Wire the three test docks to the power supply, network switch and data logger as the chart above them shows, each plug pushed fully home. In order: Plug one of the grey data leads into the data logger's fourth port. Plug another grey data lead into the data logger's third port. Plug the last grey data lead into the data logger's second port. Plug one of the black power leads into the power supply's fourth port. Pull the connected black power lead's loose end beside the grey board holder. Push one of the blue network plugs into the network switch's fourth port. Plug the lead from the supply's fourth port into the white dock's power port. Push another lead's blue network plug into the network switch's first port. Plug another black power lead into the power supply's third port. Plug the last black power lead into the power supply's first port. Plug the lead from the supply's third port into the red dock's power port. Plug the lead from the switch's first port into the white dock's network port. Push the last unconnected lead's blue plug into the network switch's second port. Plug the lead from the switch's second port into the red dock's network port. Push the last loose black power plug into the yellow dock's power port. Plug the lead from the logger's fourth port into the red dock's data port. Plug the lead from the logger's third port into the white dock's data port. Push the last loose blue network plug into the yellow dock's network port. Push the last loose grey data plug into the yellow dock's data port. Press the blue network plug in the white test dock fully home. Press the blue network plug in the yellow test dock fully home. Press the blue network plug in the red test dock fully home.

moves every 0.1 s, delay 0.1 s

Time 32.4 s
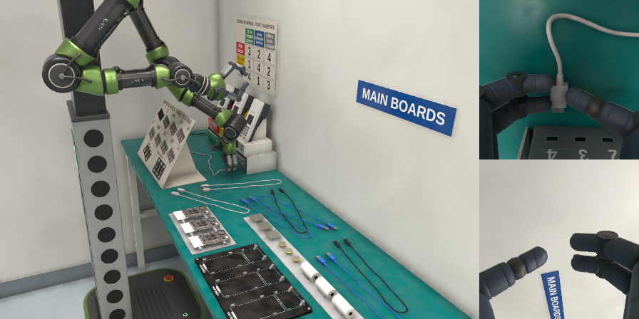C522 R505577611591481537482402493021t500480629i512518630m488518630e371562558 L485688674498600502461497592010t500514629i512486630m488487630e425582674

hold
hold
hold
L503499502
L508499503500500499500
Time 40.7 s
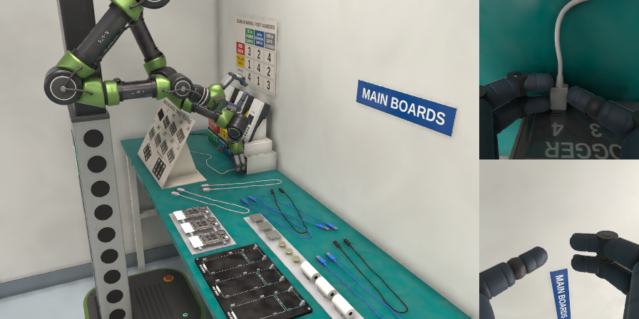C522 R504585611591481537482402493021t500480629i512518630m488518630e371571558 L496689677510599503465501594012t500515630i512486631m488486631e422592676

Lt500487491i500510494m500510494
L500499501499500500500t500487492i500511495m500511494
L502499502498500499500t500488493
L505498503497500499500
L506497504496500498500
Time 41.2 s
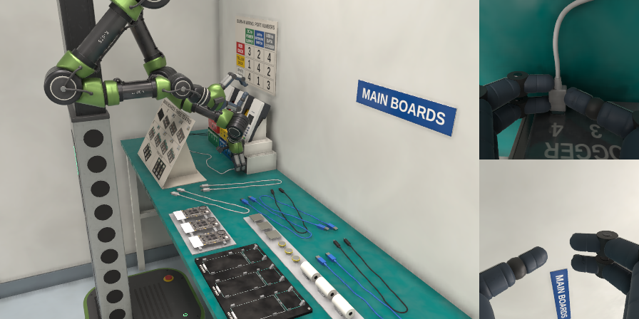C522 R504585611591481537482402493021t500480629i512518630m488518630e371571558 L495689677510599502465502594009t500513628i512487630m488486630e422592676

L508497505
L510497505498499498500
L511498506
L512498506499499499500
L511498505
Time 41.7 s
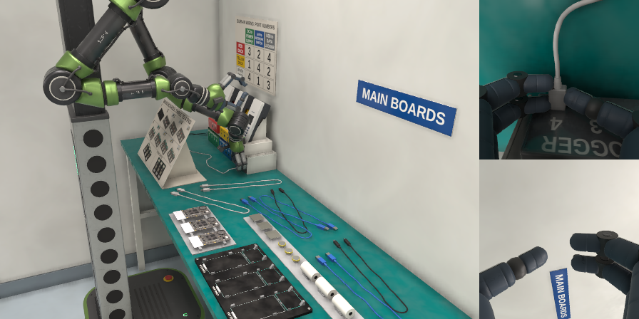C522 R504585611591481537482402493021t500480629i512518630m488518630e371571558 L497689678512599498465506594009t500512628i512487630m488486631e422593677

hold
hold
L510498505
hold
hold
L505499502
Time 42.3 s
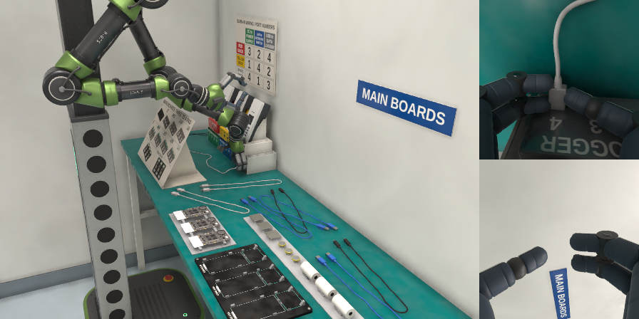C522 R504585611591481537482402493021t500480629i512518630m488518630e371571558 L497689678512599498465506594009t500512628i512486630m488486630e422592677

L500499500
L498500500
L498500499
hold
L498499500
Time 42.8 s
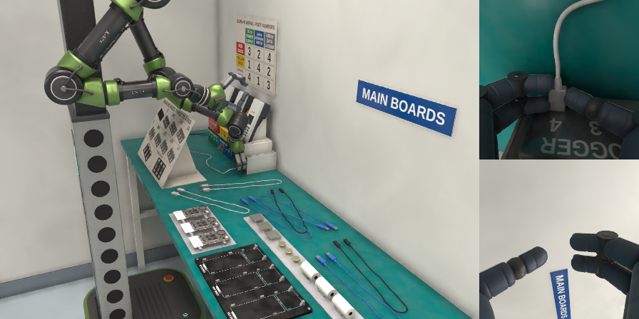C522 R505585612591481537482402493021t500480629i512518630m488518630e371571558 L497689678512599498465507593009t500512628i512487630m488486630e421593677

hold
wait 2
Lt500491495i500507497m500509496
Lt500497498i500502499m500503499
Lt500501500i500499500m500499500
Lt500502500i500498500m500498500
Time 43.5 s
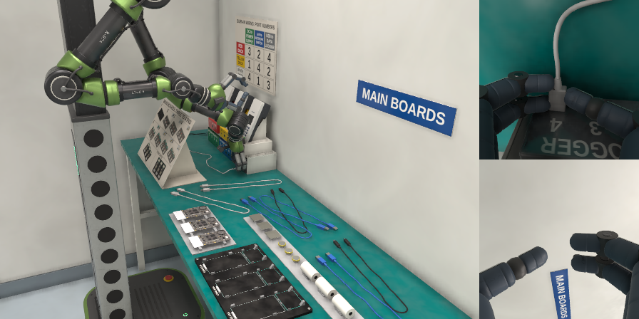C522 R505585611591481537482402493021t500480629i512518630m488518630e371571558 L497689678512599497465507593010t500513628i512487630m488486631e421593677

Lt500503500i500497500m500497500
Lt500504500i500496500m500496500
Lt500505500i500495500m500496499
Lt500504501m500498499
hold
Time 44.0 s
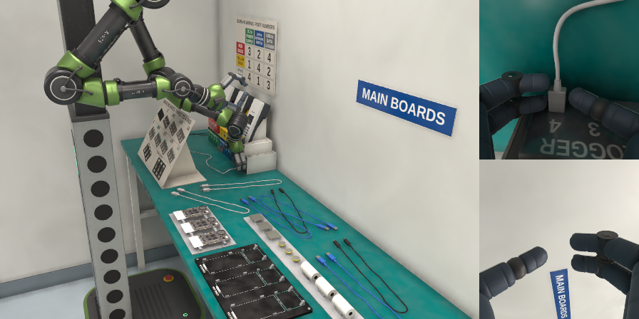C522 R504585611591481537482402493021t500480629i512518630m488518630e371571558 L496689678512599498465507593018t500518628i512483630m488481631e420593677

hold
L499499500t500501501
L497495498
L493490497
L487483495
L483479494
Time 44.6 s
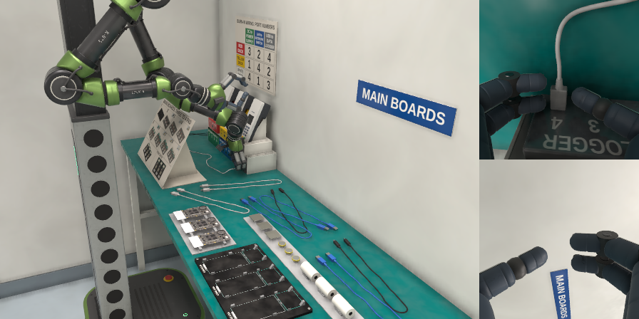C522 R505585611591481537482402493021t500480629i512518630m488518630e371571558 L495687677512599498465507593023t500520630i512481630m488481630e419594677

L486482495
hold
L497496499
hold
hold
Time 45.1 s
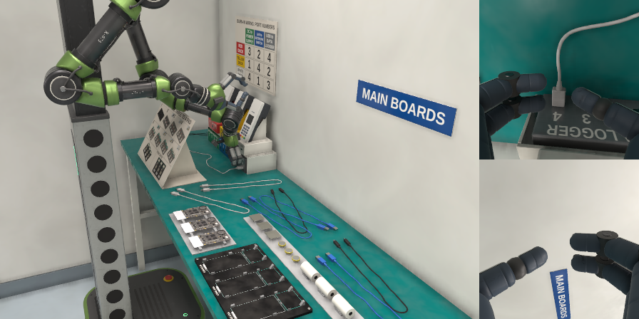C522 R504585611591481537482402493021t500480629i512518630m488518630e371571558 L491682676512599498465507593023t500520630i512481630m488481630e412596678

hold
hold
L497482503492492497500
L495463507483484493500
L490443513475474487500
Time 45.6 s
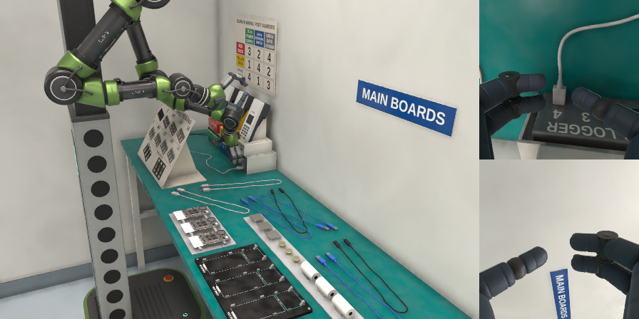C522 R505585611591481537482402493021t500480629i512518630m488518630e371571558 L491680676514599494461511591023t500520630i512480630m488481630e411596678

L486432517470469483500
L481427521469465478500
L479425523470464474500
L477427524473463470500
L476428524476463466500
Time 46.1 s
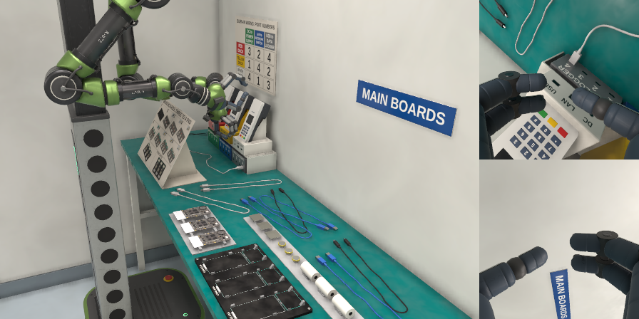C522 R504585612591481537482402493021t500480629i512518630m488518630e371571558 L486651683550582471437557553023t500520630i512480630m488481630e386599683

L475430525480463463500
L475432526484463461500
L475434528489463460500
L474436529494463460500
L475441529498465462500
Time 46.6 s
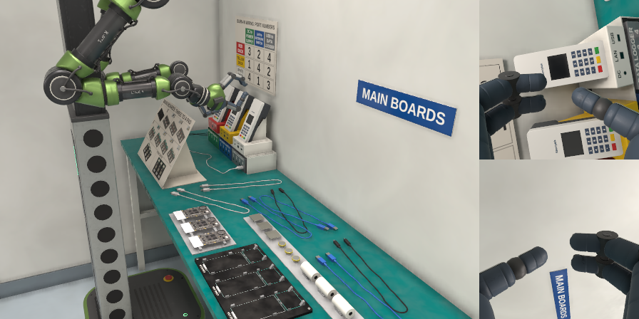C522 R504585611591481537482402493021t500480629i512518630m488518630e371571558 L477622694593537494464593507023t500520630i512480630m488481630e352591673

L476447528502468465500
L476450528504472468500
L474448532506475471500
L473449534506479476500
L475458533
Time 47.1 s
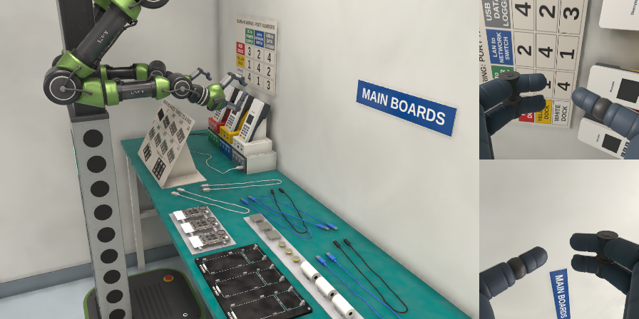C522 R504585611591481537482402493021t500480629i512518630m488518630e371571558 L466598707593491536508600504023t500520630i512480630m488481630e329578676

L478468529
L481475526501497497500
L487482518501499498500
L493489510
hold
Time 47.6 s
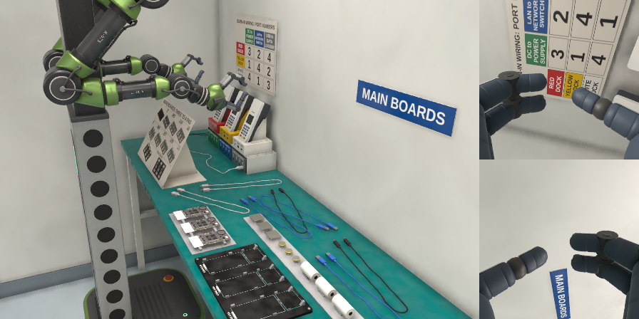C522 R504585611591481537482402493021t500480629i512518630m488518630e371571558 L457586718588482544516598508023t500520630i512480630m488481630e328572655

hold
hold
hold
hold
L501500499
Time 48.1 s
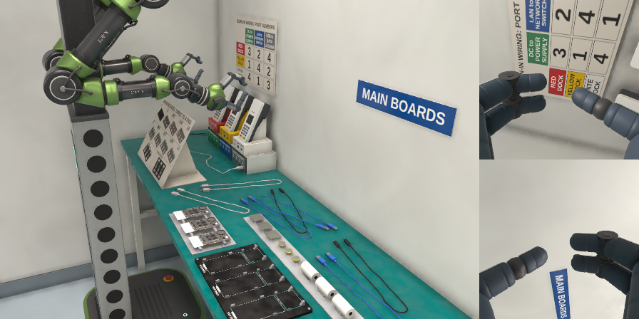C522 R504585611591481537482402493021t500480629i512518630m488518630e371571558 L457585719588481544517598508023t500520630i512480630m488481630e330572650

L502500499
hold
L502501501
L501501501
hold
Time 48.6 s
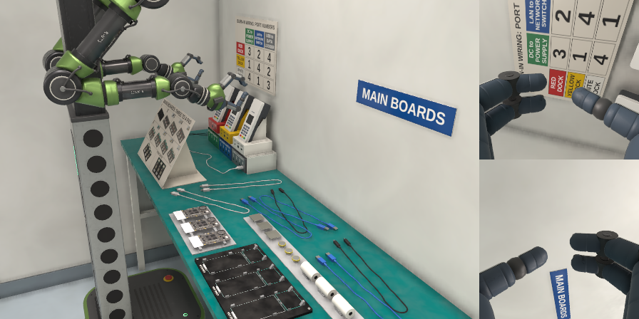C522 R504585611591481537482402493021t500480629i512518630m488518630e371571558 L457585719588481544517598508023t500520630i512480630m488481630e330572651

hold
hold
R500495500e500496500 L501495500e499496502
R500488500e500488500 L501488500e499488502
R500480500e500480500 L501479500e499480501
R501477501e500476500 L501477501e500476500
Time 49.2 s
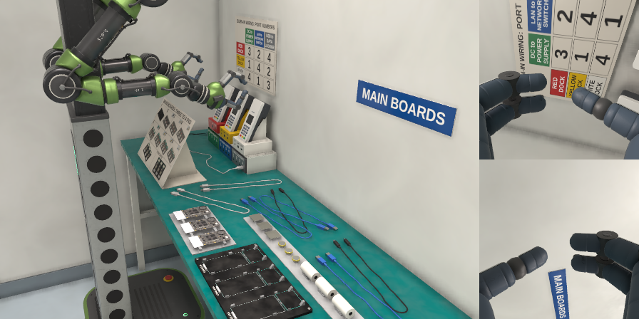C522 R504583611591481537482402493021t500480629i512518630m488518630e371570558 L457583719588481544517598509023t500520630i512480630m488481630e330571652

R501480501e501479500 L500480501e500479500
hold
hold
L501499500
hold
